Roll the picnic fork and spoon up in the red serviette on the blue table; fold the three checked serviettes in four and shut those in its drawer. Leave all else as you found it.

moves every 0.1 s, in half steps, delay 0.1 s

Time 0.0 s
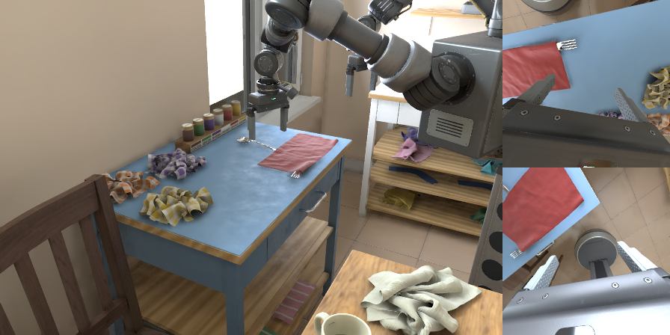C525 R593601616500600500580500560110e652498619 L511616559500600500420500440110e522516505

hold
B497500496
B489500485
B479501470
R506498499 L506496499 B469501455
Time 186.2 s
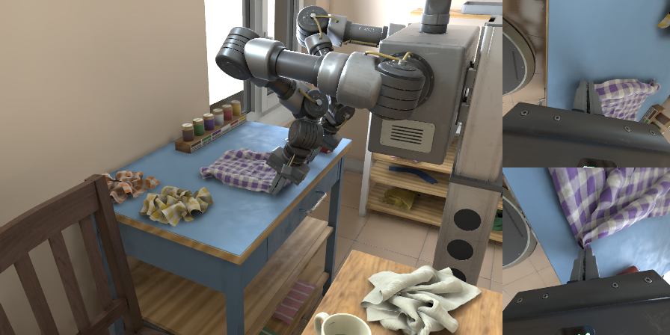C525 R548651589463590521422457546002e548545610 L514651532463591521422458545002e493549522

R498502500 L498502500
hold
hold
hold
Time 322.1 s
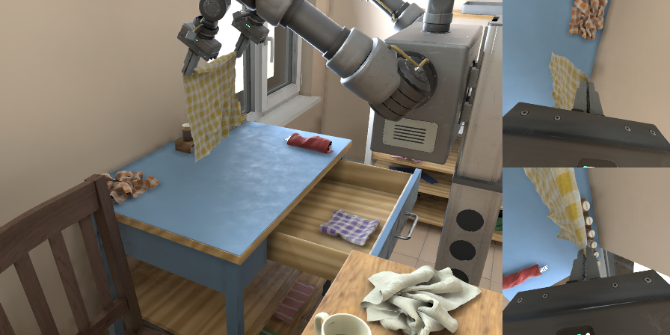C525 R487569619456586525425450543003e574502623 L453570560457587525425451544002e497504484

hold
hold
hold
hold
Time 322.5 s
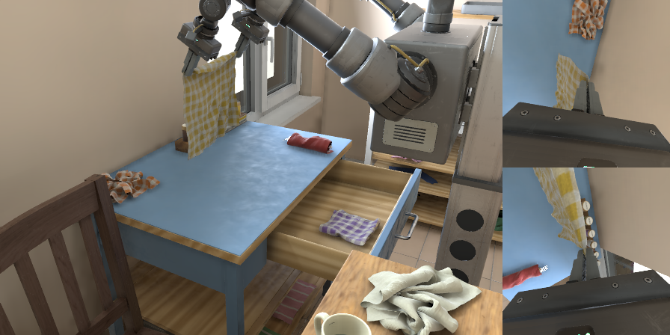C525 R487569619456586525425450543003e574502623 L453570560457587525425451544002e497504484

hold
hold
hold
hold
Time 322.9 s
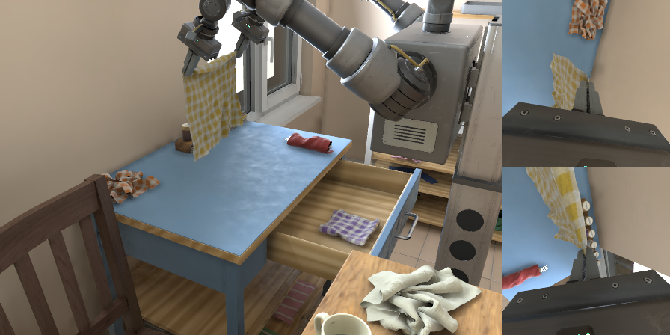C525 R487569619456586525425450543003e574502623 L453570560457587525425451544002e497504484

hold
hold
hold
hold
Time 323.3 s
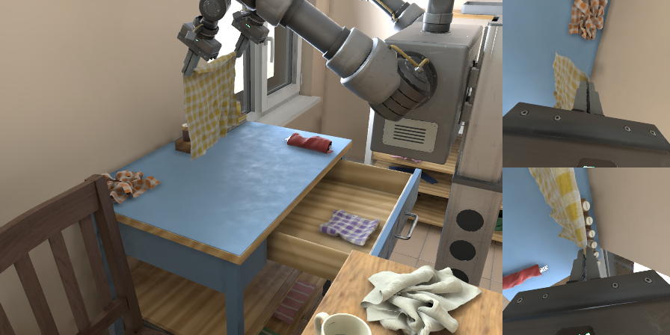C525 R487569619456586525425450543003e574502623 L453570560457587525425451544002e497504484

hold
hold
hold
hold
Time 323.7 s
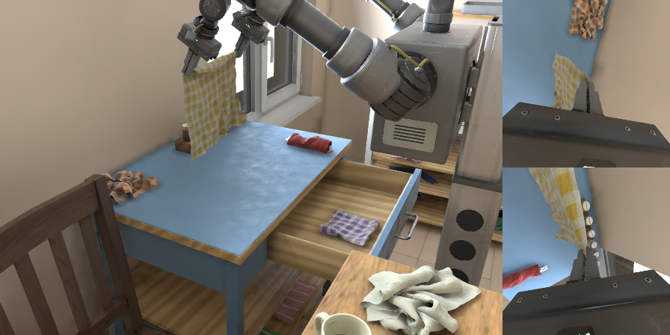C525 R487569619456586525425450543003e574502623 L453570560457587525425451544002e497504484

hold
hold
hold
hold
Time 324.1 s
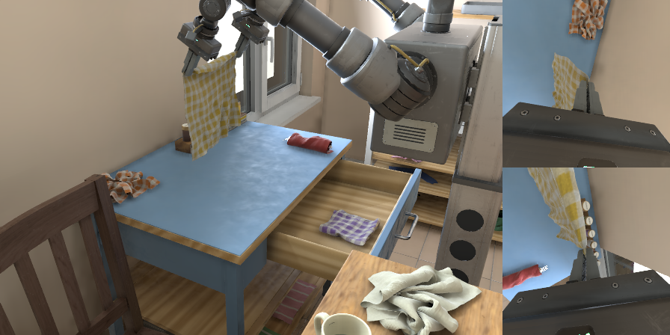C525 R487569619456586525425450543003e574502623 L453570560457587525425451544002e497504484

hold
hold
hold
hold
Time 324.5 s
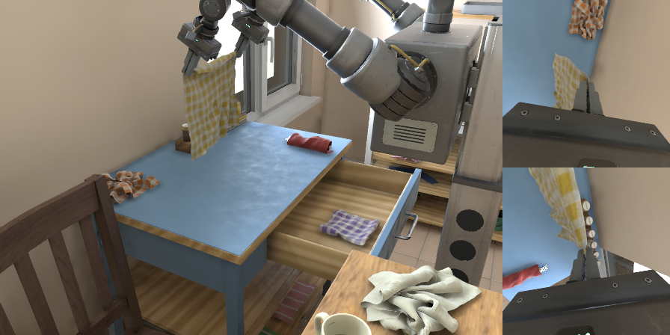C525 R487569619456586525425450543003e574502623 L453570560457587525425451544002e497504484

hold
hold
hold
hold
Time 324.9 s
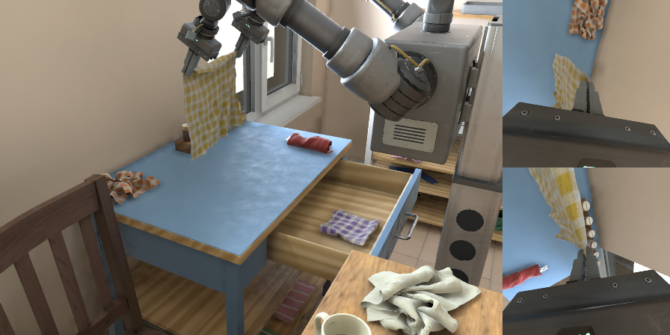C525 R487569619456586525425450543003e574502623 L453570560457587525425451544002e497504484

hold
R478512512503500504500 L478510512503498506500
R453524525505502507500 L455522525505498509500
R442532533505502509500 L442528531507500509500
R446534533505500509500 L446530531507500509500
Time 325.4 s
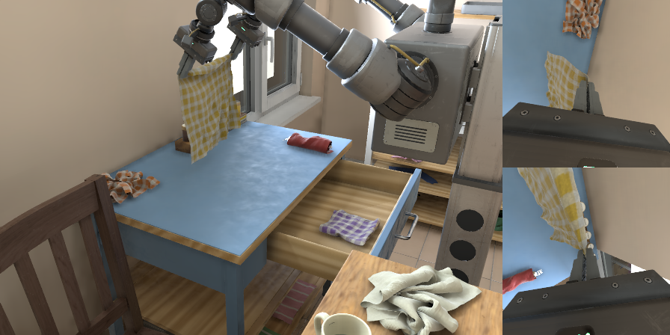C525 R483571621454585527427447542003e571505622 L449572562454585526426447543002e496507486

R469542519 L468536517505500507500
R493554505 L494544503
R513552492500500502500e498518516 L515542492e491514491
R524546486 L526540486
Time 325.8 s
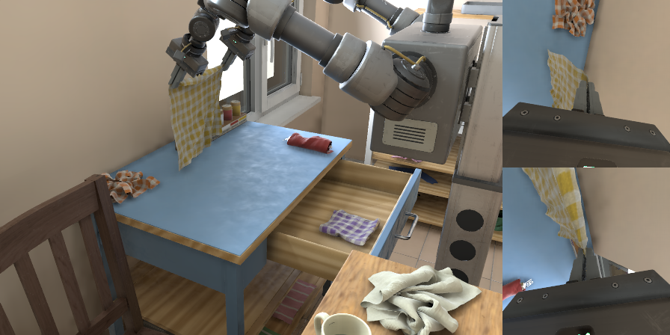C525 R476583625451582529429443541003e567513624 L441581566450582529429443541002e492513488

R530542483 L530538483
R530544483 L531540481
R534544483 L537540478
R537542478 L541540475
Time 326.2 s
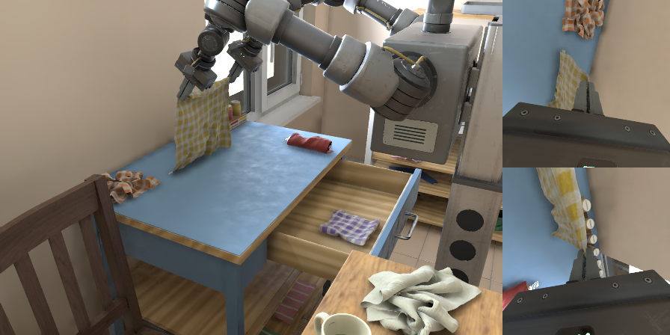C525 R481591622450582529429443541003e568515627 L447588563450582529429442541002e490516485

R541540475 L545540475
R541538477 L545540475
R541540477e501506504 L545540475e497506492
R541542477 L543542475
